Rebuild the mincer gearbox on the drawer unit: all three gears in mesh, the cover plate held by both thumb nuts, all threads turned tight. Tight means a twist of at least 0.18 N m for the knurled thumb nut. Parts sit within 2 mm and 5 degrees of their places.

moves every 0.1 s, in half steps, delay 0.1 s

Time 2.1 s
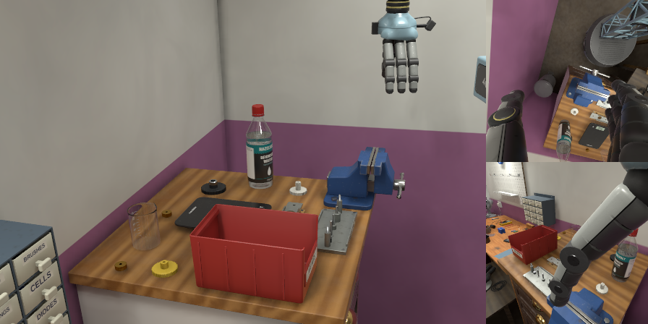C521 R602580611500600499497499400152t500408676i530590678m500590678r470590678e582427536

hold
Ri500503499r500503499
Ri500513494r500513494
Ri500520490r500520490
Ri500527483r500527483
Ri500521485r500521485
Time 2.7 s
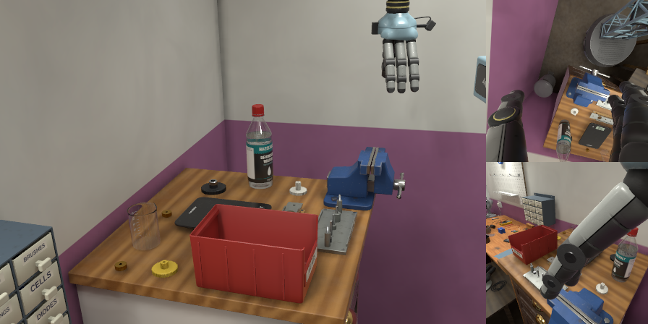C521 R602580611500600499497499400152t500408676i530606671m500590678r470606671e582427536

Ri500514489r500514489
Ri500507494r500507494
hold
hold
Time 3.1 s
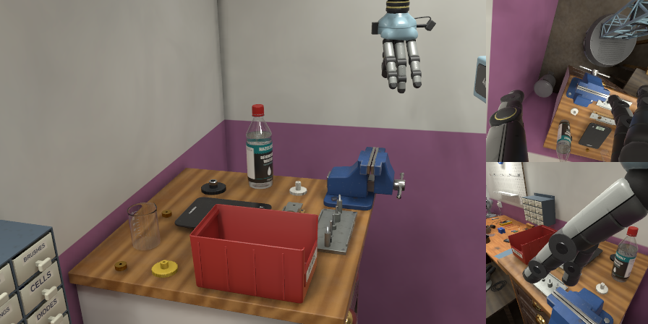C521 R602580611500600499497499400152t500407676i530624657m500590678r470624657e582427536

R497502500t500504500m500497500
R493504498500504500500t500507500m500493500
R486508496500508500500t500510500m500490500
R479512494500510500500t500510499m500490499
R469518495500516500500t500509499m500490499
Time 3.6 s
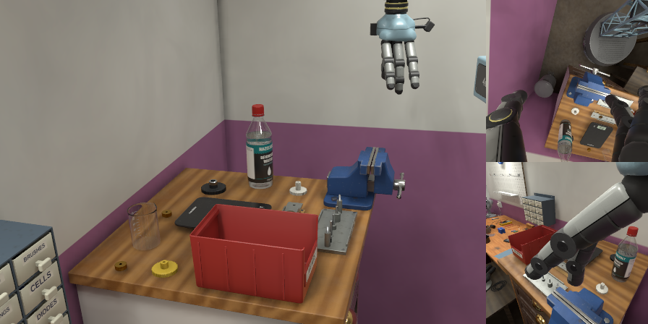C521 R601581611500600499494499400145t500414676i530625657m500583679r470625657e581428535

R459524492500520500500t500508500m500490500
R450532490500524500500t500507500m500490500
R443536488501528502500t500506500m500489500
R439540486501532502500t500507500m500489500
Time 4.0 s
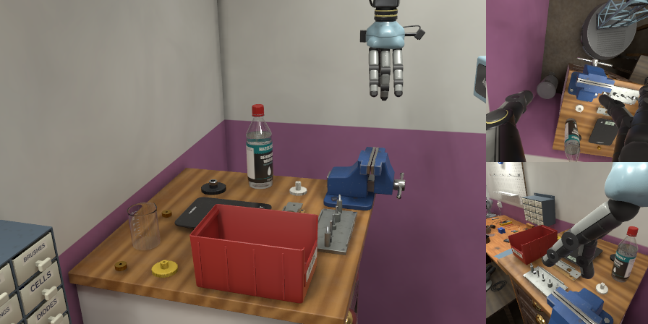C521 R593586609500600499481499402121t500425676i530625657m500570678r470625657e574432534

R436542486500532500500t500507500m500489500
R436544486500532500500t500508499m500489500
R436544486500532500500t500509500m500489500e456536488
R436542486501532502500t500509500m500489498
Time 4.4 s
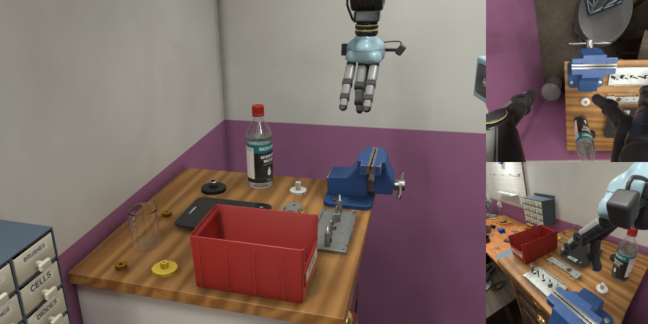C521 R580594607500600499459499409100t500433676i530625657m500556678r470625657e563440532

R437542488501532502500t500509500m500488492
R437544488501532502500t500509500m500488487
R437544488501532502500t500509500m500490485
R439544486500530500500t500509499m500491490
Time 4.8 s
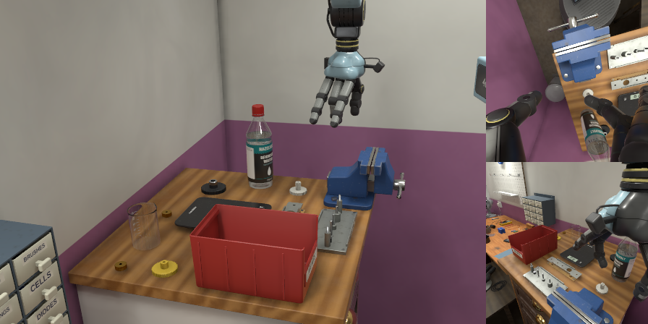C521 R567603604500600500438500421074t500442676i530625657m500540670r470625657e553448529

R439546486500530500500t500510495m500491495
R439548486501530502500t500511490m500496499
R439548486501530502500t500511486m500496500
R441546490501530502500t500510486m500496500
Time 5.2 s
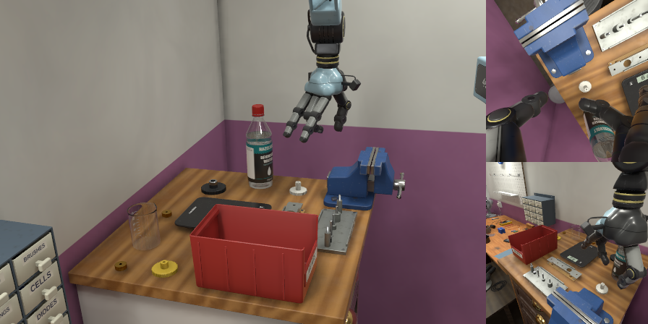C521 R554613601500600500422500437051t500455672i530625657m500530660r470625657e543459525

R443548488501530502500t500510491e468546487
R446550488501528502500t500508496
R451548489500524503500t500506499
R460546490498520501500t500495504i500499501m500496499r500499501
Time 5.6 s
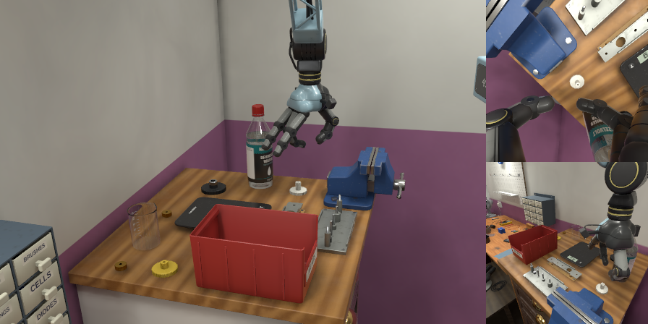C521 R542623599501600500410501456035t500468657i530625657m500526660r470625657e536469521

R468542493500516500500t500503501i500501500m500500499r500501500
R478542495501510502500m500501500
R487544498501504502500
R497544500i500499501r500499501
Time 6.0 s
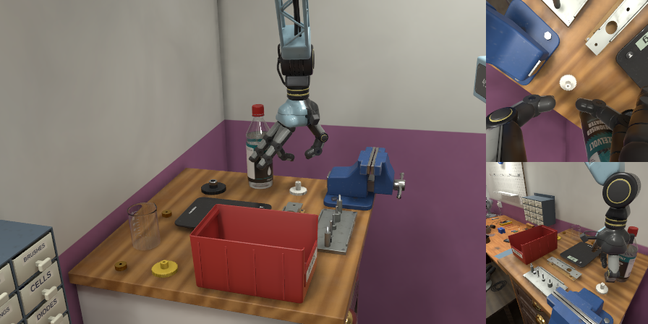C521 R535632598500600500406500467032t500470659i530626656m500525660r470626656e531478520

R498540501
R502534499
R502528499
R500520500
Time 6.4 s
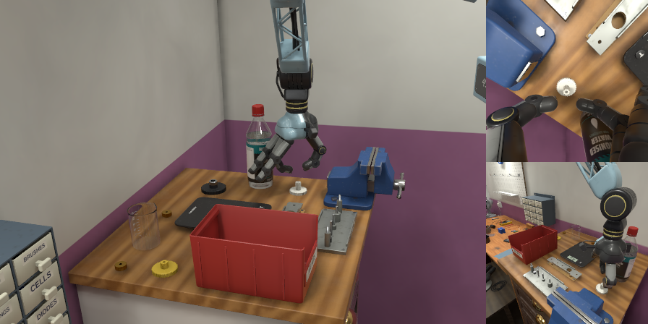C521 R535641598500600500406500467030t500472658i530624657m500526660r470624657e530485522

R500512500
R500504500
R500502500
hold
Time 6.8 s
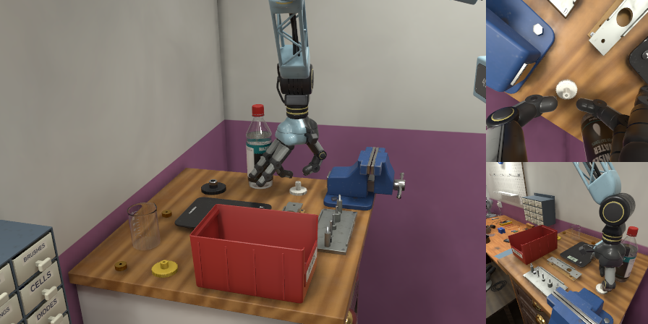C521 R535644598500600500406500467030t500472658i530624657m500526660r470624657e530487523

hold
R500500500500502500500
hold
hold
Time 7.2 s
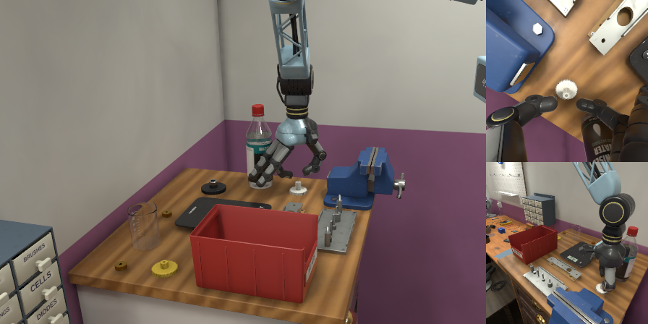C521 R535644598500600500405500467030t500472658i530624657m500526660r470624657e530487523

hold
R500510500
R500524500
R501540502500498500500e501524520
R501548502
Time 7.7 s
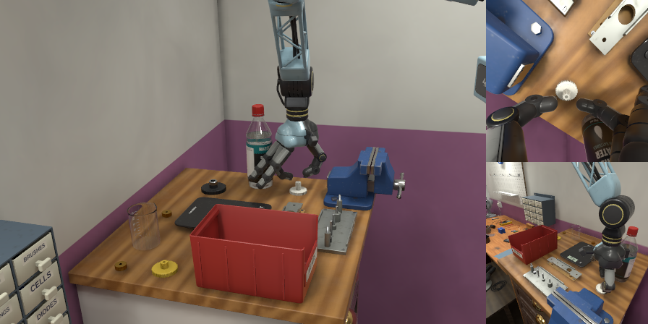C521 R535646598500600500405500468030t500472658i530624657m500526660r470624657e529489524

R503538500
R500524500
R500510500
R502504499
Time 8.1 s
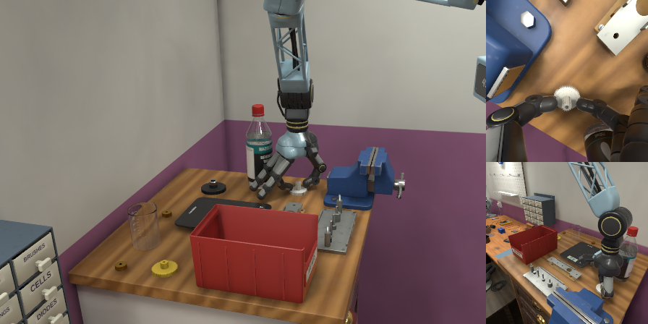C521 R535654598500600500406500467030t500472658i530624657m500526660r470624657e529494527

R500500500
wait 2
Rt500503500m500497500
R500498500t500504500m500495500
hold
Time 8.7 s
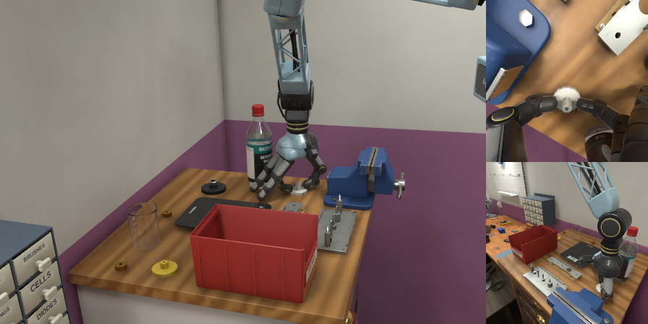C521 R535654598500600500406500467029t500473658i530624657m500525660r470624657e529494528

Rt500504499m500495500
R502498499m500495500
Rt500503500m500495500
Rt500503500m500495500
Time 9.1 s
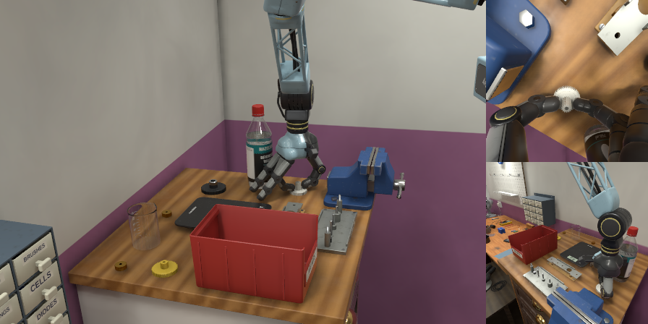C521 R535654598500600500406500467019t500477658i530624657m500519660r470624657e529494527

Rt500504500m500495500
Rt500504500m500495500
Rt500504500m500495500
R500500500t500501499m500498499
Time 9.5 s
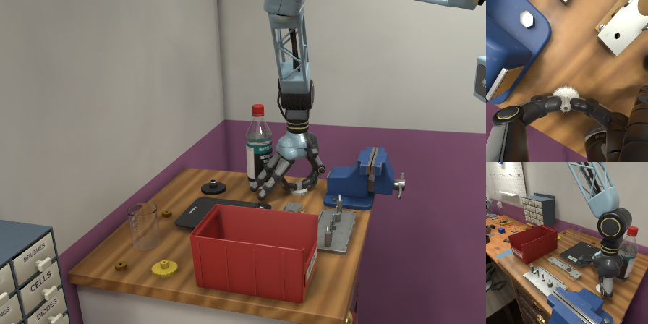C521 R535654598500600500406500467010t500480658i530624657m500514660r470624657e529494527

Rt500502497i500497503m500495496r500497503
R500494500t500504496i500493506m500491494r500493506
R500484500t500505497i500491508r500491508
R500466494500498500500t500506498i500492506m500491496r500492506
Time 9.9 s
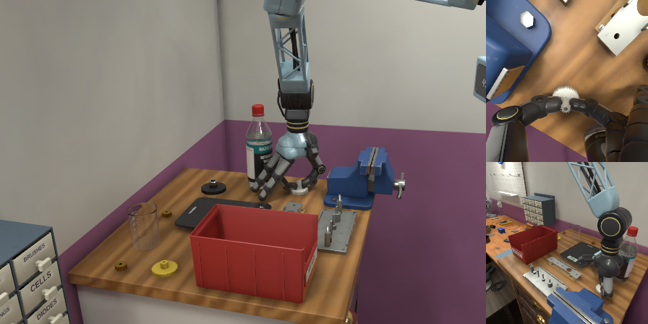C521 R535653598500600500406500467008t500481657i530620661m500512659r470620661e529494527

R501452489500492500500i500491506r500491506
R503436476500484500500i500494504r500494504
R509428461500476500500
R512426440500462500500
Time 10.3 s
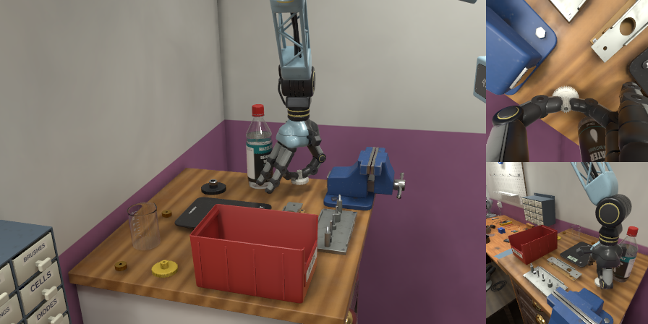C521 R535643594500600500408500460007t500482657i530605672m500512660r470605672e530485524

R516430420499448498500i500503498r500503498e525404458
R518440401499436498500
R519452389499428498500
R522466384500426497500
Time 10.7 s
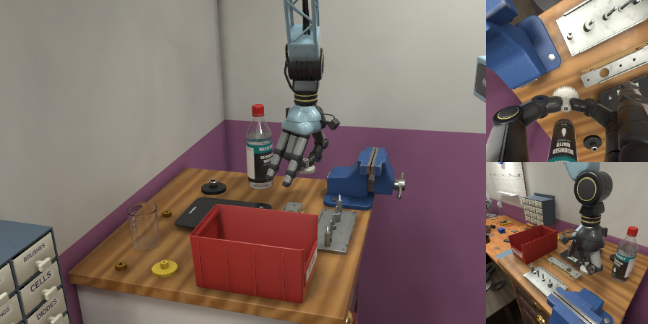C521 R539629577499600500431500428007t500482657i530604673m500512660r470604673e535466516

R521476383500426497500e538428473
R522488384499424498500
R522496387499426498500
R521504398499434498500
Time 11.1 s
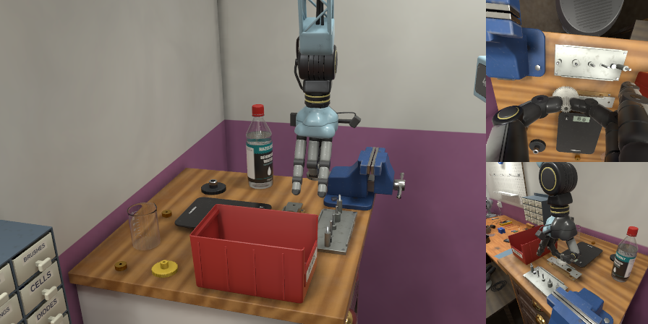C521 R543625553499600501478501402007t500482657i530604673m500512660r470604673e544450511

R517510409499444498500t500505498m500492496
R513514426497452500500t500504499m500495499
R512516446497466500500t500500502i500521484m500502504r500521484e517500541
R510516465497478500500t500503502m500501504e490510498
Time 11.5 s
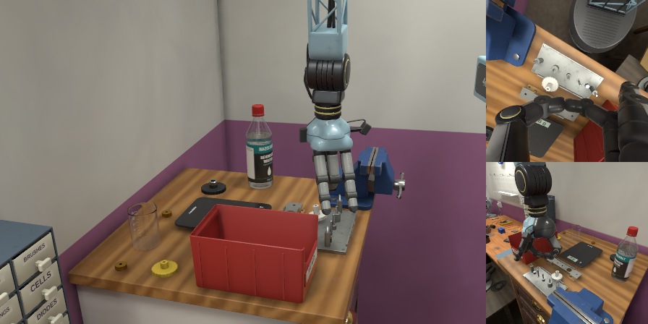C521 R547627536500600501517501401000t500486656i530605672m500505657r470605672e551444517

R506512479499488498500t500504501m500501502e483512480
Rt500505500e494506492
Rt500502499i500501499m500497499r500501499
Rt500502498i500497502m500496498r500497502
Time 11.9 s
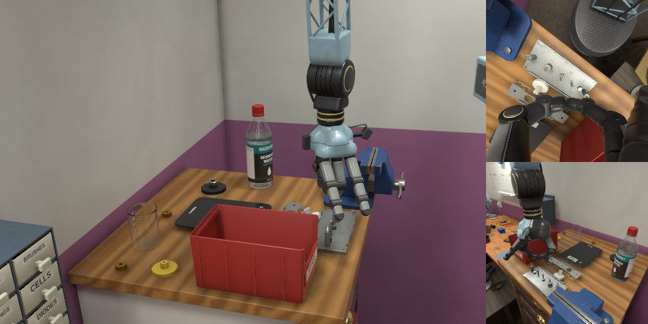C521 R547629532500600500524500403000t500488659i530625657m500508660r470624657e549445516

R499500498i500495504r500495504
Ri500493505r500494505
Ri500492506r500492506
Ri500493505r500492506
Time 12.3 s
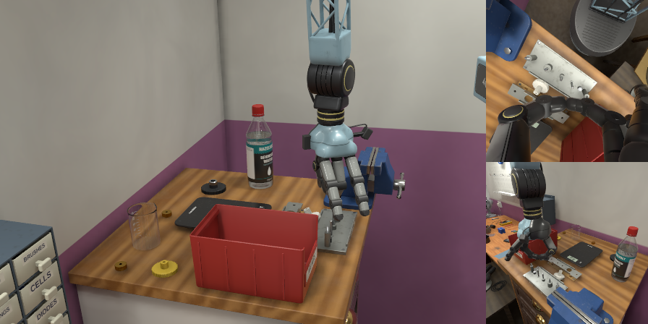C521 R547629532500600500524500403000t500487658i530618662m500507660r470619662e550445517

R498494501t500500499i500497502m500499499r500496503e496498485
R497484503502502499500t500493500i500504497m500507500r500504497e492492460
R492480506500506497500t500487500i500509493m500516500r500510492e483494433
R489484512501510492500t500486501i500509493m500518500r500511491e470508415
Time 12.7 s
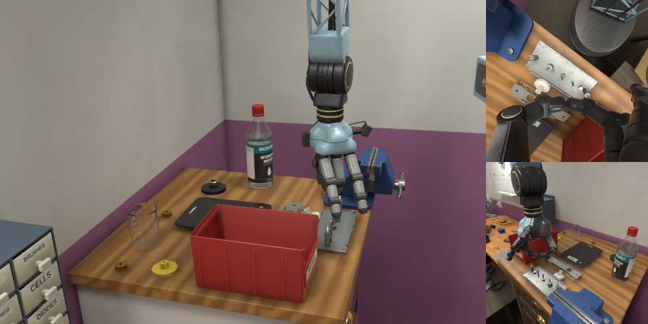C521 R547627533501600500523500403003t500484658i530616664m500510660r470616664e549445513

R486488517501512489500i500507494r500507494e463518410
R486490520501512489500t500495500i500504497e463524416
R487490519501512489500e468526428
R484496524500516484500e463540432
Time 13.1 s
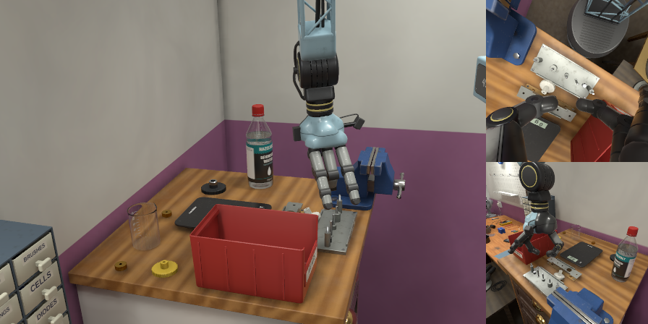C521 R545624537508600499515498401029t500473658i530625657m500526660r470624657e543447497

R474508535497524479500
R468518546498530473500
R465528548498532473500e440604472
R471548546496530474500e446610507
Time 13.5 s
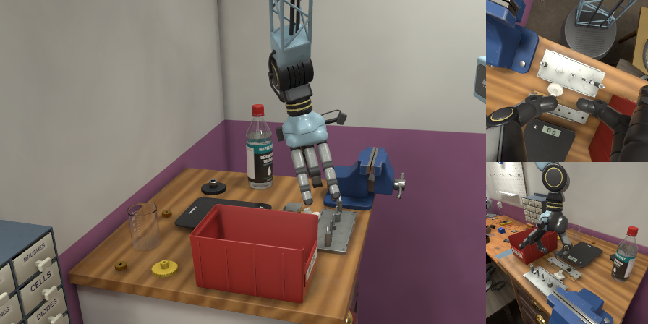C521 R540625544523597495497496400031t500472658i530625657m500526660r470625657e533460484

R480562538496524480500e453610519
R488564520497514490500e465592511
R494552505
R500532500500500500500
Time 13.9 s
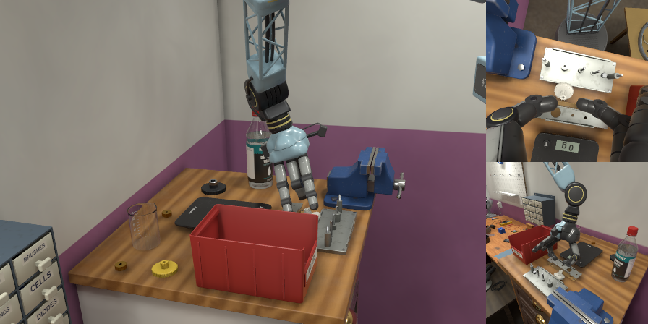C521 R536637550534593488481494402031t500472658i530625657m500526660r470625657e523481486

R501518502
R498508501
R500504500
hold
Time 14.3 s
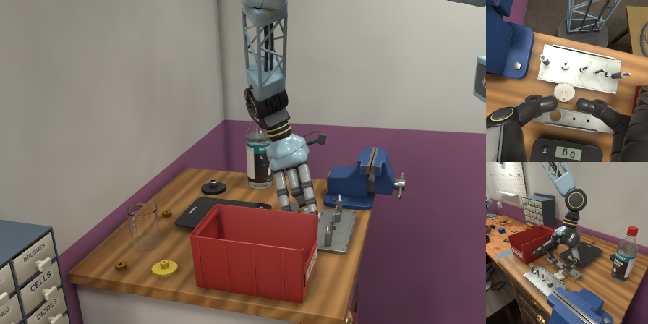C521 R536641550534593489482495402031t500472658i530625657m500526660r470625657e522486487

hold
hold
hold
R504512502
R507526502
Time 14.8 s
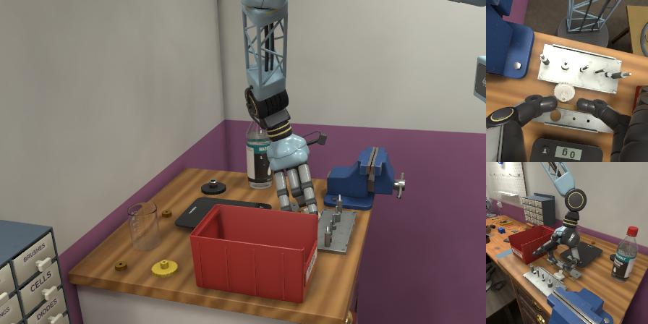C521 R536641550534594489482495402031t500472658i530625657m500526660r470625657e522486487

R507540502
R504546502501500502500
R504540502
R501526502
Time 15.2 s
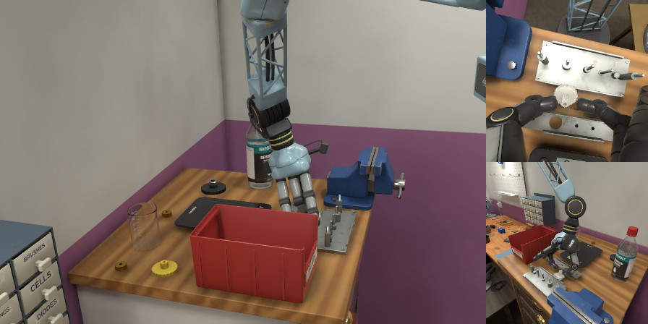C521 R537648550534594489482495402031t500472658i530625657m500526660r470625657e521492489

R500512500
hold
R500500500
hold
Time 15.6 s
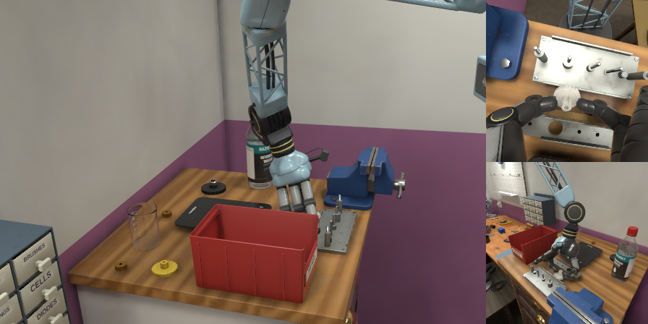C521 R537651551533594489482495402031t500472658i530625657m500526660r470625657e520494490

hold
Rt500505500m500497501
Rt500506500m500496501
Rm500495500
Rt500504500m500495500
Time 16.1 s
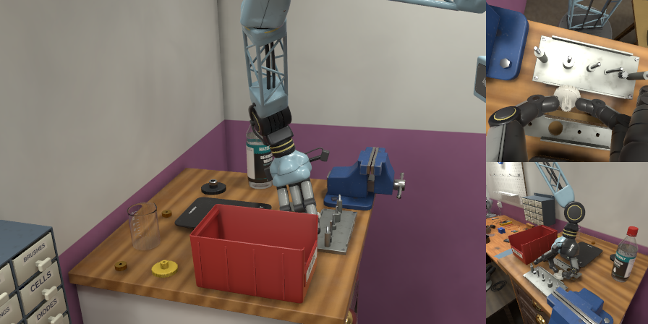C521 R538651551533594489482495402024t500476658i530625657m500523660r470625657e520494490

Rm500495500
Rt500503500m500495500
Rt500503500m500495500
Rt500504500m500495500
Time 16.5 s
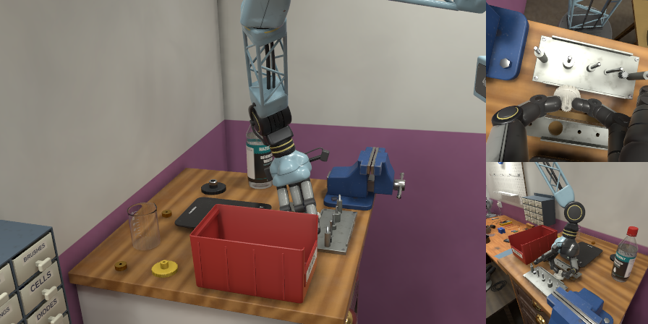C521 R537651551533594489482495402015t500479659i530625657m500517660r470625657e520494490

Rt500504499m500495500
Rt500500499m500499499
Rt500501498i500498501m500496497r500498502
Rt500503497i500495505m500493495r500494505
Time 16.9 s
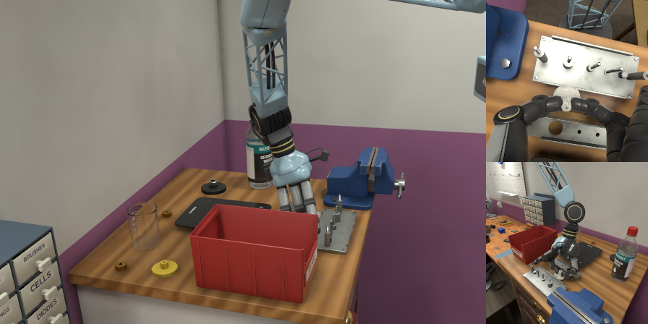C521 R537651551533594489482495402010t500481658i530625657m500515661r470625657e520494490

Rt500505497i500493506m500491495r500493506
Ri500492506r500492506
R500496500t500505498i500492506r500492506
R500490500i500492506m500492497r500492506
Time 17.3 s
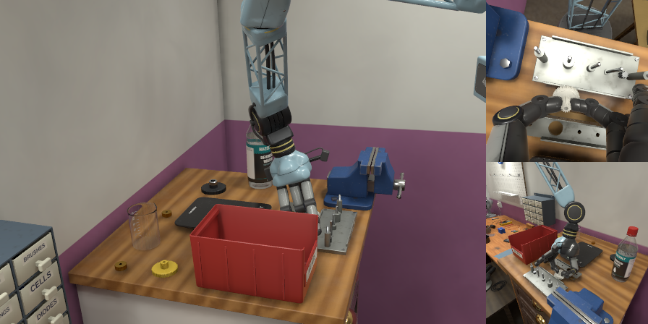C521 R537651551533594489482495402008t500482657i530616664m500513659r470616664e520494490

R500478500i500492505r500492505
R502464499i500492505m500491496r500492505
R502448499t500506498i500492505r500492505e512454492
R502432499500498500500i500492505r500492505
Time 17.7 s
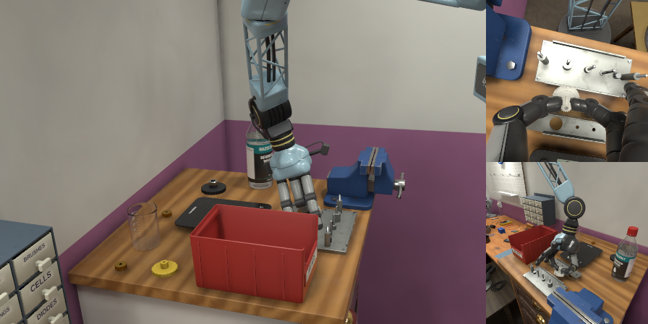C521 R538646551533594489482495402008t500482657i530607670m500513660r470607670e521491488

R504418492501494504500i500492504r500492504
R507408478503488510500
R513416463504478517500i500496502r500495502e544390460
R521438451504470523500i500496501r500496502e546400461
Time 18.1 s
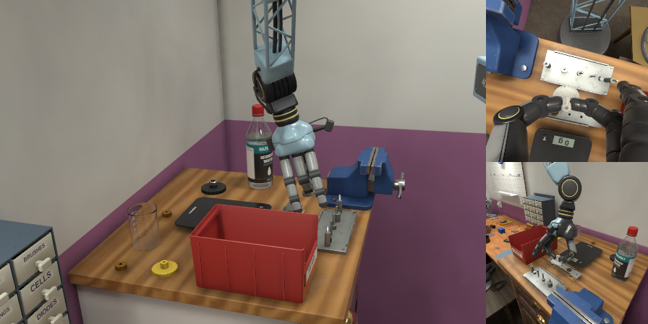C521 R539629548528596493488496401008t500482658i530598675m500513660r470598675e526475484

R523466449504470526500e542418475
R520490459503476521500e535438504
R515504469500480516500
R513510476499482514500
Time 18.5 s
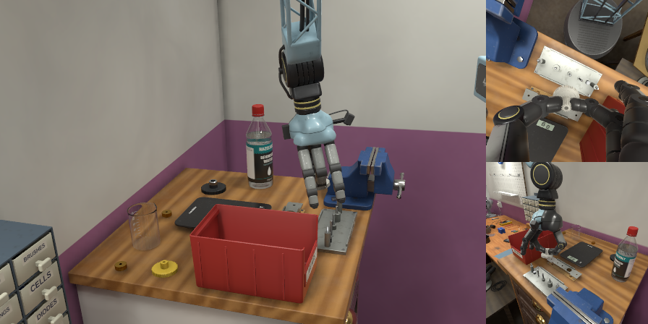C521 R542624538512599499508498400008t500482658i530594676m500513660r470594677e535457480

R512510474499484514500
R514510473500484516500e529466568
R512512474499486514500e517482551
R513520476498486513500e499504524
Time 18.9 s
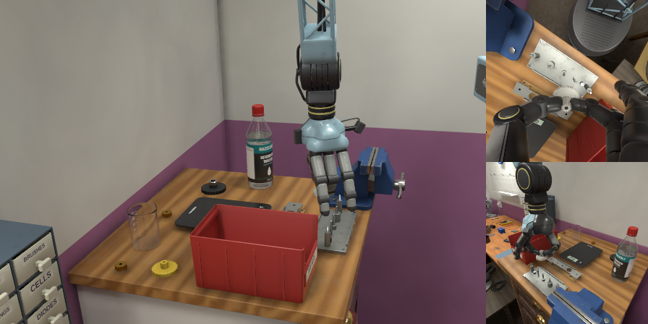C521 R545626533502600500521499402008t500482658i530594676m500513660r470594677e540449492

R512524477496486511500e482526491
R509526477498486513500e469540463
R505532485499490508500
R502540493500494506500
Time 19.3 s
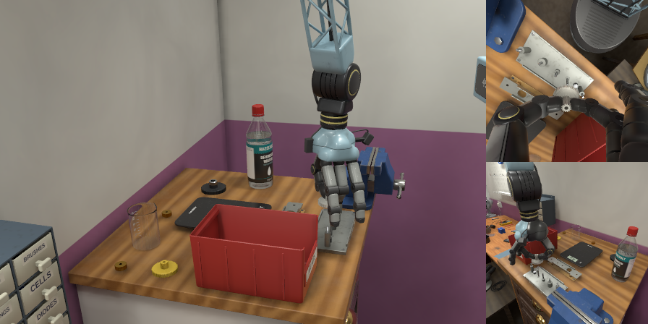C521 R547631528494600498530500405008t500482658i530594676m500513660r470594677e538453491

R503536500500498503500
R501524502
R502510499
R500504497
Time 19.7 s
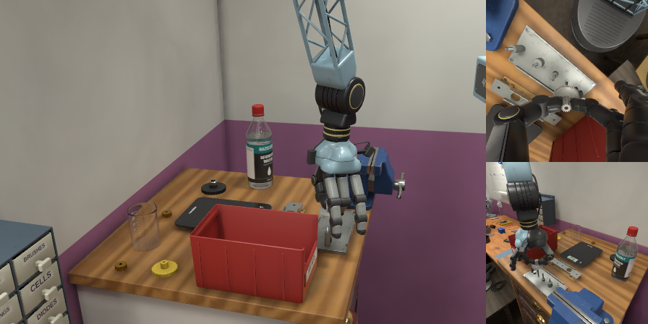C521 R547637528493600498531500405008t500482658i530594676m500513660r470594677e532462489

hold
hold
hold
R503506503
R505514503
